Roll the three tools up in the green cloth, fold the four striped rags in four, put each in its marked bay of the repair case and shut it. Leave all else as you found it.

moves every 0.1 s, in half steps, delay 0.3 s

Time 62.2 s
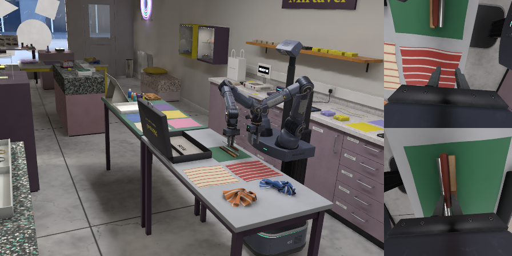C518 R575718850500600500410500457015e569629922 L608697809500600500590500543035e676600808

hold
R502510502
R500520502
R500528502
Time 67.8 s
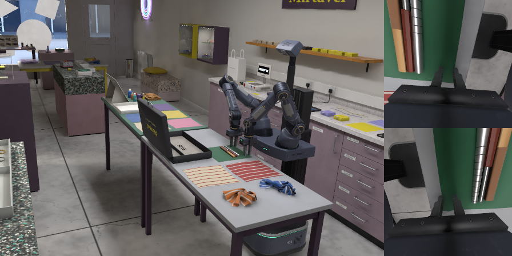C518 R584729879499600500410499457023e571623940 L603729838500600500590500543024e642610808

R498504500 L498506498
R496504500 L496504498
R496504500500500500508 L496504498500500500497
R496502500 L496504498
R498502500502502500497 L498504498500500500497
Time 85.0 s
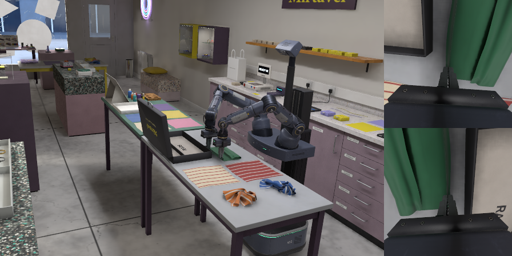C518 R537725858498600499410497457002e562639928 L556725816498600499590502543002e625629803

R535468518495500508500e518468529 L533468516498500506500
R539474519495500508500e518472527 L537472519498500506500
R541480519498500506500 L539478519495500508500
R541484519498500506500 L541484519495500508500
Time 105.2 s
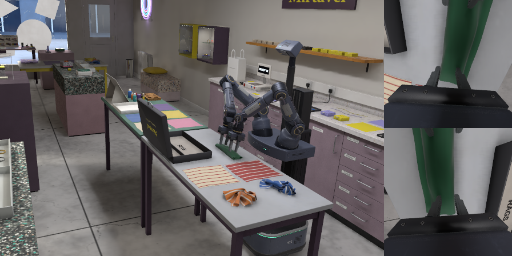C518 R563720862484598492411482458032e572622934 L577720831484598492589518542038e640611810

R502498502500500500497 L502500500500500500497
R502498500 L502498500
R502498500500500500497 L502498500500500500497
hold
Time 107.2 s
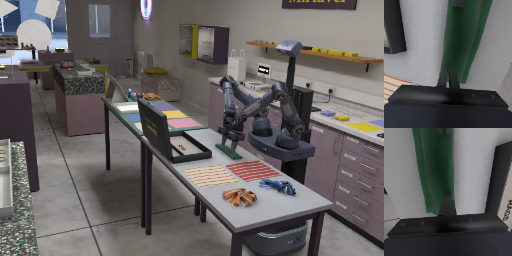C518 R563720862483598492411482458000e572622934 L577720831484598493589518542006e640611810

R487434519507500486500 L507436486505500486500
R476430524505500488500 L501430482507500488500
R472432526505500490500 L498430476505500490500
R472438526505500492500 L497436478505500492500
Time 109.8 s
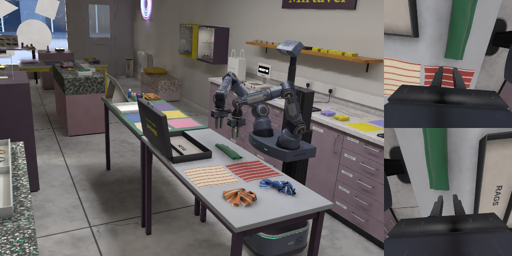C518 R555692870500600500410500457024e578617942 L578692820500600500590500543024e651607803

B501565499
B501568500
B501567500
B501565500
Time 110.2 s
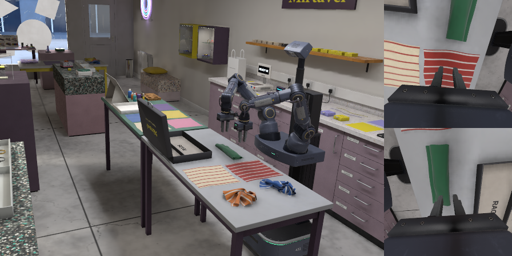C518 R565692847500600500409500458024e587617923 L588692798500600500591500542024e659607784

B501563500
B500558500
B500550500
B501541499
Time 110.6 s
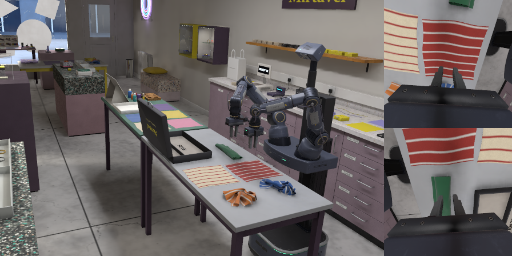C518 R577692821500600500409500458024e599617897 L600692772500600500591500542024e671607758

B501531499
B500520500
hold
hold
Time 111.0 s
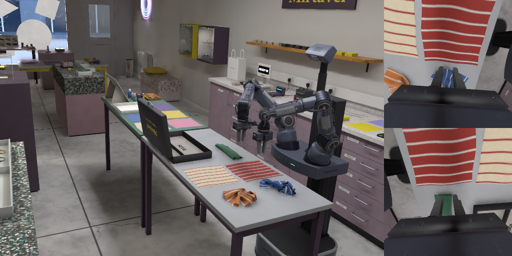C518 R585692803500600500409500458024e608617878 L608692753500600500591500542024e680607738

hold
hold
hold
hold
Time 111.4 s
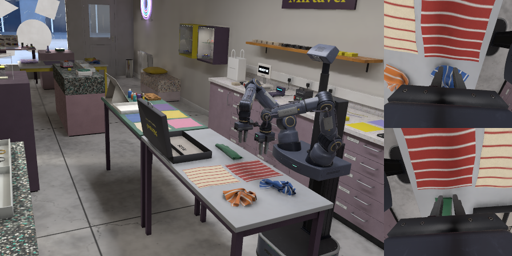C518 R586692800500600500409500458024e610617873 L610692751500600500591500542024e682607734

hold
hold
R491516491 L488516497
R479536483 L474536494
R470552476 L463552489
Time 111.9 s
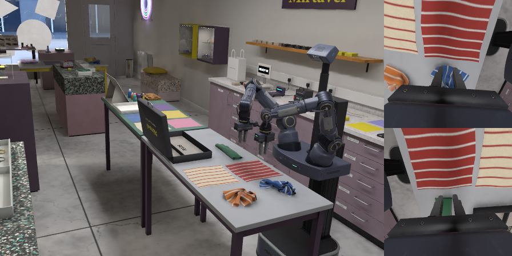C518 R587692800500600500409500458024e610617873 L610692750500600500591500542024e682607734

R466556474 L457556489
R464560471 L455560489
R464560469 L455560489
R464560469 L455560489
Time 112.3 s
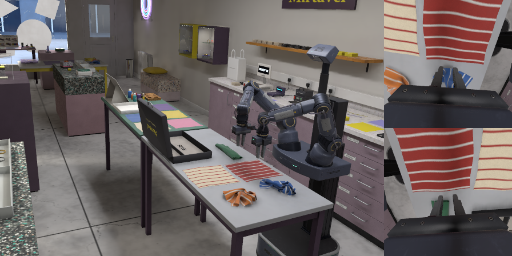C518 R583697798500600500409500458024e606621869 L606697750500600500591500542024e676611733

R464560469 L457560489
R466562474 L459562489
R471562478e476554470 L464562492
R483556485 L478556495
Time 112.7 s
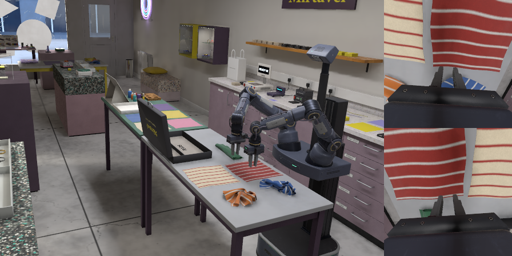C518 R574712790500600500409501458024e599630861 L595711747500600500591499542024e665620732

R494548494 L490548497
R500532500 L500532500
R502520502 L502520500
L502506500
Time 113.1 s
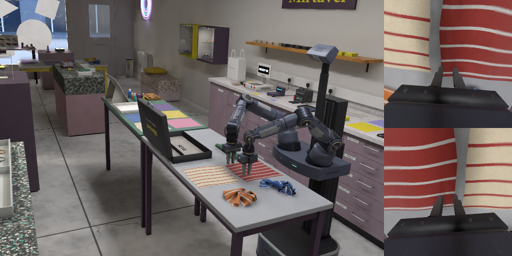C518 R568725786501600500409501458024e595640855 L587725745500600500591500542024e656630732

hold
hold
R502504502500500500497 L502504500500500500497
hold
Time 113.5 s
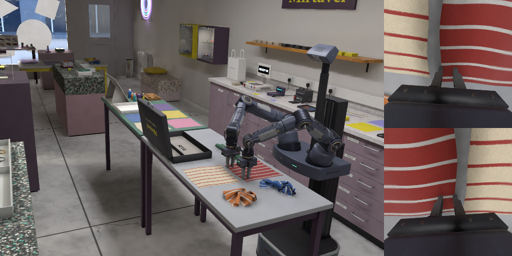C518 R568729785500600500409500458024e594642854 L587729745500600500591500542024e654632732

hold
R502504502500500500508
R502504502500500500497 L504504500500500500497
hold
L504504502500500500497
R502504502500500498508
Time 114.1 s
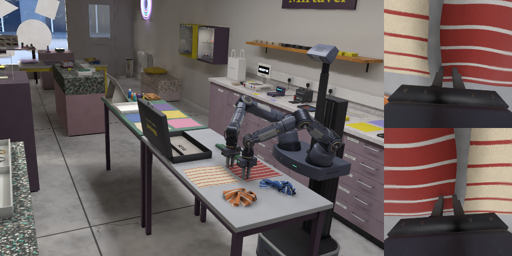C518 R568729785499600500409499458021e594642854 L587729745500600500591500542021e654632732

R502504502500500498508 L504504500500500498497
R504504502502500500497
L504504500500500500497
hold
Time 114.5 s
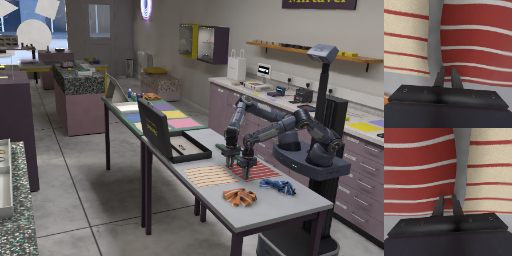C518 R568729785500600499409500458018e594642854 L587729745499600500591501542015e654632732

L504504502500500500497
R502504502500500498497
L504504502500500498497
R502504502500500500497
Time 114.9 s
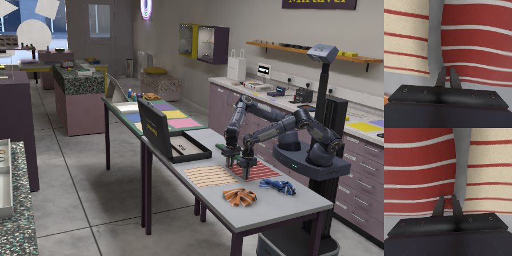C518 R568729785499600500409500458016e594642854 L587729745499600500591501543010e654632732

hold
hold
R504504504
R506504504 L506504502
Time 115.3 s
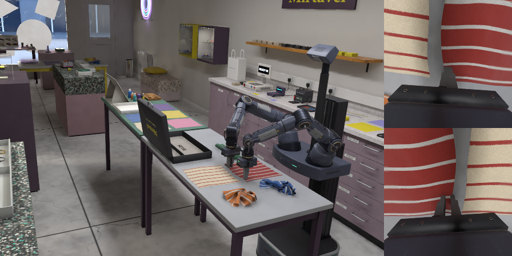C518 R568729785500600500410500457011e594642854 L587729745500600500590500543000e654632732

R506504504500500500497 L508504503
R508504505 L510504503
R508504507 L510504503
R508504507 L510504503
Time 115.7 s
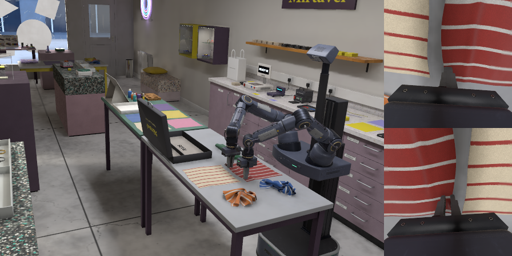C518 R568729785499600500410499457011e594642854 L587729745500600500590500543000e654632732

R508504507 L510504503
R508504507 L510504503
hold
hold
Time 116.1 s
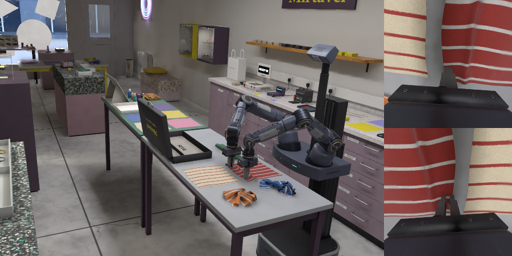C518 R569729786499600499410499457009e594641855 L588729745500600500590500543000e655631732

R504504504
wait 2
R504504504502500498497 L508496503500500500538
L510486503
R504504504500500500504 L508480503
R504504504500500500500 L506478504
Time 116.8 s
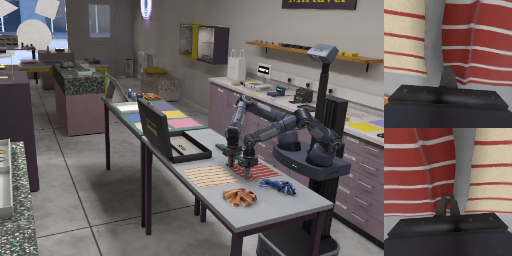C518 R570729786499600499410499457009e594641855 L588729746500600500590500543000e655631732

L506486504
R502504502502500498504
hold
hold
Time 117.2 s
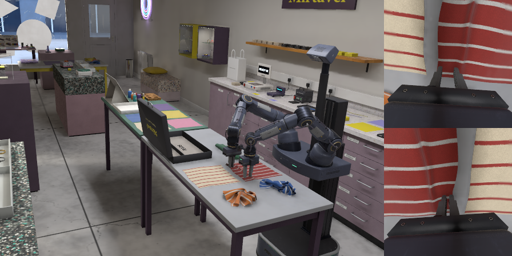C518 R570729786499600499410499457005e594641855 L590726746500600500590500543035e657628732

hold
hold
R502504502500500500504
hold
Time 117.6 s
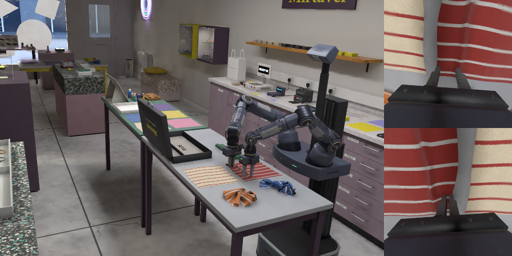C518 R570729786500600500410500457006e594641855 L590725746500600500590500543038e657628732

hold
L494502504
L487508507
L485514509
L487516507
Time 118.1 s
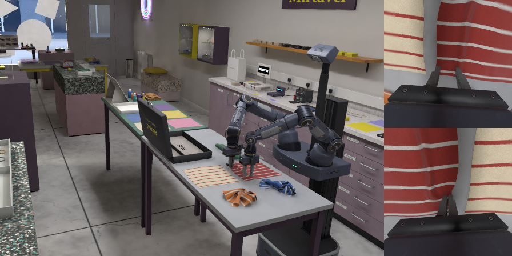C518 R570729786500600500410500457002e594641855 L590725746500600500590500543038e657628732

L494514504
L498510500500500500500
L502506500
hold
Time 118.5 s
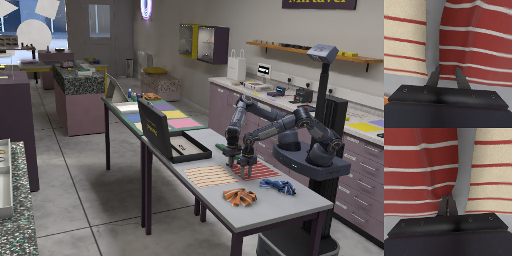C518 R570729786500600500410500457002e594641855 L587728748500600500590500543038e654631733

hold
L502504500500500500497
hold
hold
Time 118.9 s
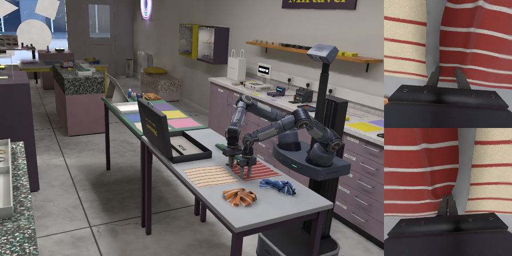C518 R570729786500600500410500457002e594641855 L587729748500600500590500543038e654631733

L504504500500500498497
hold
L504504500500500500497
hold
L504504500500500500497
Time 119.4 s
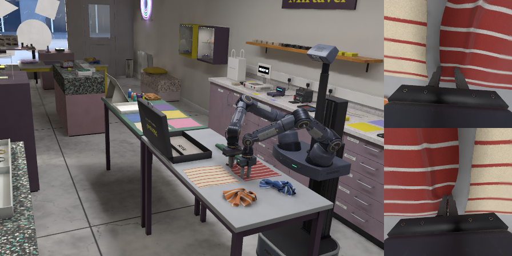C518 R570729786500600500410500457002e594641855 L587729748500600500590500543032e653632733

hold
L504504500500500498497
hold
L504504500500500500497
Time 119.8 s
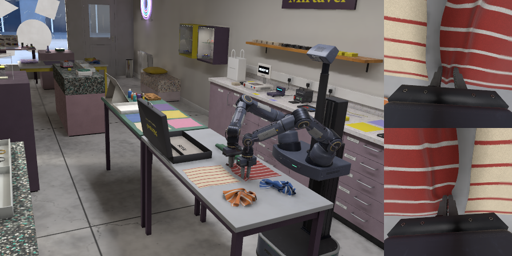C518 R570729786500600500410500457002e594641855 L587729748500600500590500543026e654631733

hold
L504504500500500500497
hold
L504504500500500498497
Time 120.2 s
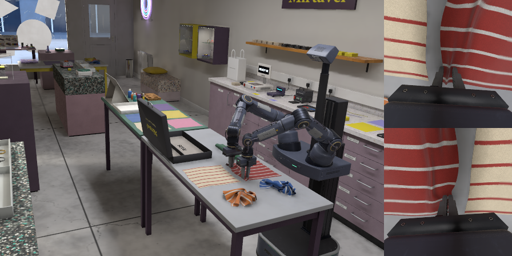C518 R570729786500600500410500457002e594641855 L587729748500600500590500543021e654631733

hold
L504504500500500500497
hold
L504504500500500500497
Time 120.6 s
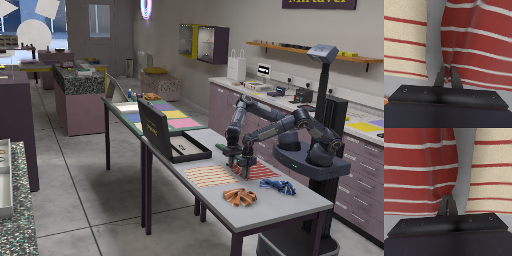C518 R570729786500600500410500457002e594641855 L587729748500600500590500543015e654631733

hold
L504504500500500498497
hold
L502504500500500500497
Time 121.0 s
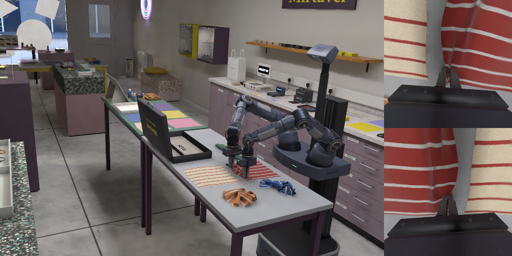C518 R570729786500600500410500457002e594641855 L587729748499600500590501543009e654631733

hold
hold
L502504500500500500508
L504504500
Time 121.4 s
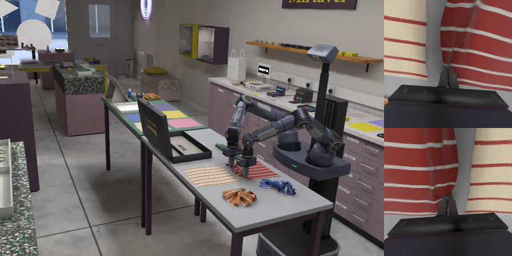C518 R570729786500600500410500457002e594641855 L587729748500600500590500543002e654631734

L506504502
L508504503
L508504503
L508504503
L508504503
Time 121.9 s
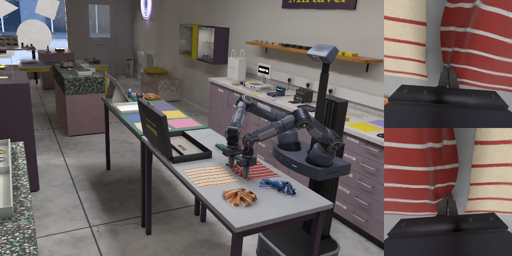C518 R570729786500600500410500457002e594641855 L587729748499600500590501543002e654631734

L508504503
L510504503
hold
L508504503
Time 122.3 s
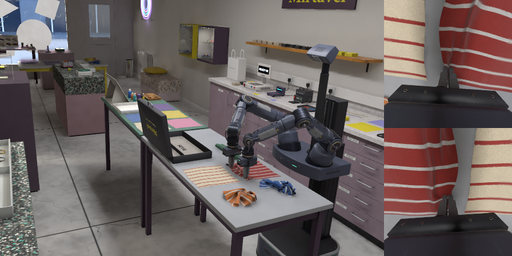C518 R570729786500600500410500457002e594641855 L587729748499600500590501543002e654631734

hold
L506504500
hold
hold
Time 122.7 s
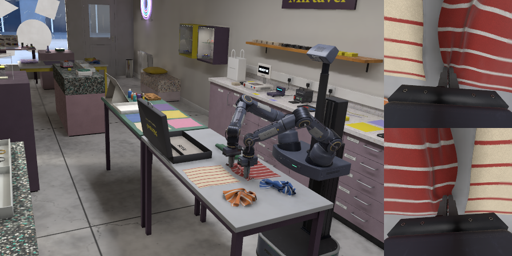C518 R570729786500600500410500457002e594641855 L588729749499600500590501543002e654630734

R510492505500500502500 L510494503500500500504
R515478509 L514482505
R521460511498500504504 L520468507498500504500
R527452512498500506500 L521458509498500506500
R533452514498500506500 L527458512498502506500
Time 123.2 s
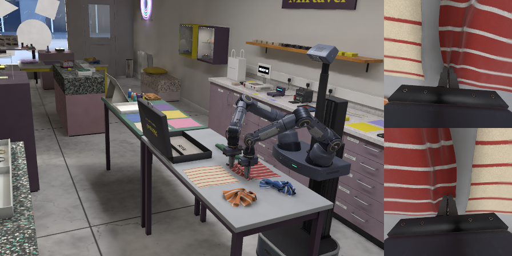C518 R571728787499600500410499457002e594641855 L589728749499600500590501543002e655629733

R537456515498500506500e518464527 L531462512498500506500
R541460519496500506500 L533468512498500506500
R543466519498500506500 L535470512498500506500
R547472519498500504500 L539474513496500504500
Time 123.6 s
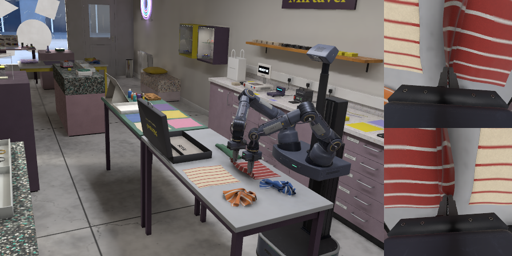C518 R576719789495600498410495457002e598632860 L594721751495600498590505542002e661622734

R549476521498500504500 L541478515496500504500
R551482523498500506500 L543486515498500506500
R553488524498500506500 L545490515498500506500
R553496524498500506500 L545494515498500506500e532480502
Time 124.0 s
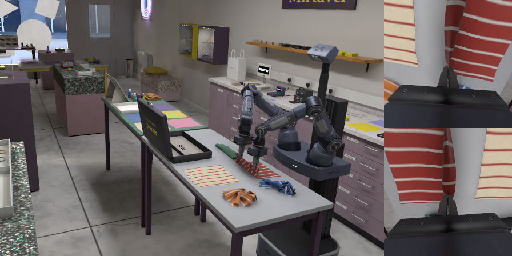C518 R585712793491600496410490458002e603624866 L601715753492600496590510542002e669614735

R552502526498500506500 L545500517498500506500
R553508524498500506500 L545508515498500506500
R551516523498500506500e513486509 L545512515498500506500
R549522521498500506500 L541518515496500506500
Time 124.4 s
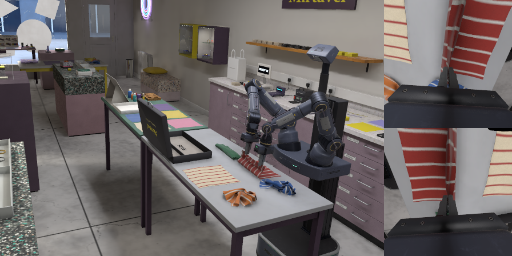C518 R595710797487599494410486458002e610617870 L609713756488599494590514542002e676609737

R547528521498500506500 L539522513496500506500
R543534521498500506500 L537528513496500506500
R537538519498500506500 L533530510498500506500
R531538516500500506500 L528532508498500506500
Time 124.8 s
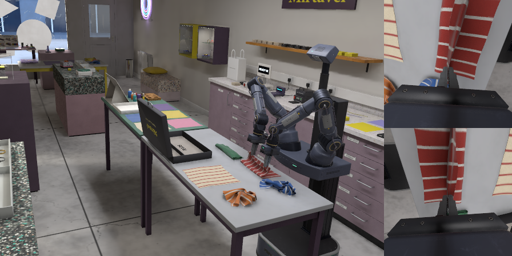C518 R606714802482598491411480458002e614613872 L619716760483598492589519542002e681605739

R525534514500500506500 L522528505496500504500
R519530511 L518524503496498504500
R513524509500502502500 L514518501
R506514506500502502500 L508510499498500502500
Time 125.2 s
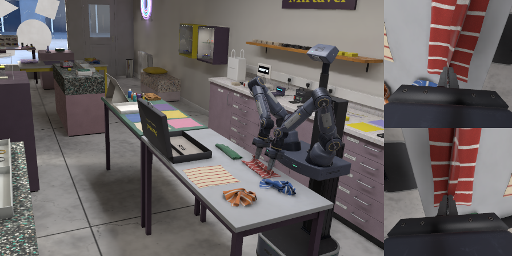C518 R614722805478597489412476458002e614612869 L625722762478597491588523541002e680604742

hold
hold
hold
hold
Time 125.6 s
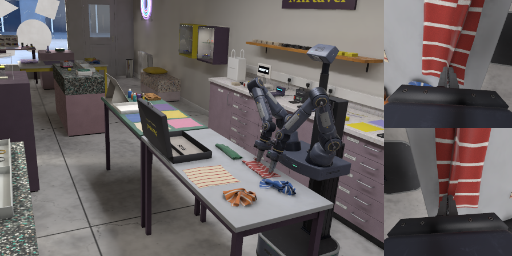C518 R616726806477597488413474459002e613614866 L627726763476597490588526541002e678604745

R500500502 L504500498
R502502502 L508502501
L510502501
R500502502 L508502503
R500500500
hold
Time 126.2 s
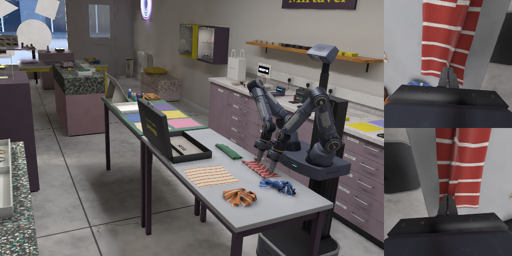C518 R616726806477597488413474459002e613614865 L628726763476597490588526541002e678604745

L502498498
R500500502
R500500502502500500540 L502498500500500500540
R500498502504500494540 L500498498502498494540
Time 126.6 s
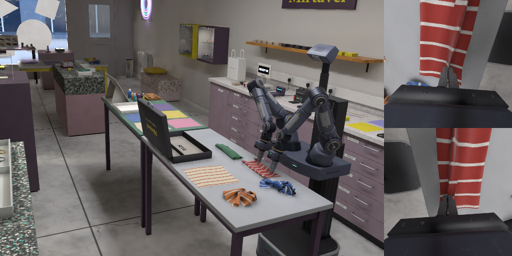C518 R617726806477597489413474459002e612614865 L629726764477597489588526541002e677604746

R500496502507500490540 L500496498505498488540
R500494500507500486540 L500494500507500484539
R502494498505500486540 L502494502507502486500
R502496500503500490500 L502496502505500492500
hold
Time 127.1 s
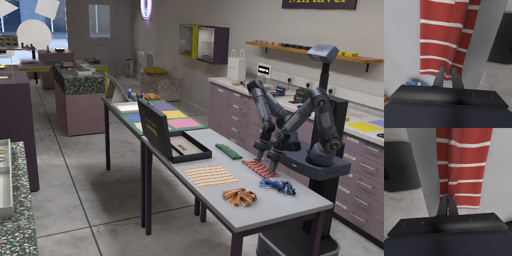C518 R616726806481598491412479458010e612614865 L629726764481598491588521542025e678605743

R502498500
hold
hold
hold
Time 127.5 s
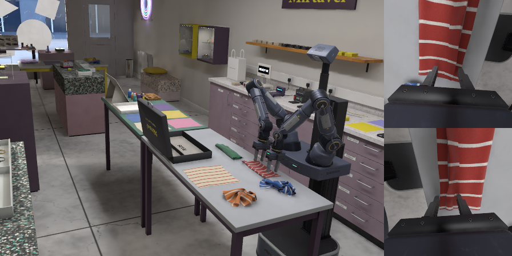C518 R616725806488599494410486458043e611616867 L629725764487599494589514543050e678606740

R502500496502500496500 L502500506500500496500
R503502490505500492500 L501502512503500492500
R503504484507500490500 L501504518505500490500
R503506482507500488500 L501504522507500490500
R505508482505500486500 L502504526507500488500
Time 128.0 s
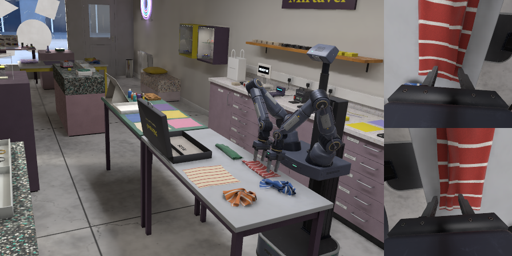C518 R616725806488599494410487458050e610616867 L629725764488599494590513542050e677606740

R507508484505500488500 L502506526505500488500
R511510493 L504510522503500492500
R514510499500500498500 L507512517502500496500
R520506505 L513508511
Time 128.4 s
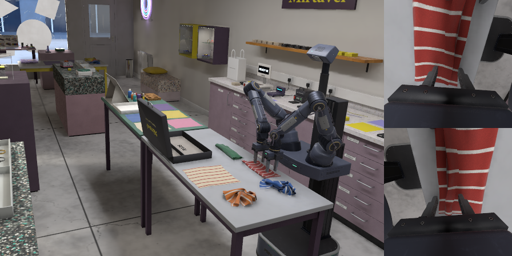C518 R617727803496600498410495457050e606620864 L629726768495600498590506543050e673609739

R521502509 L519504511
R521500511 L523500512
R521500511 L523498512
R521500509 L523498510
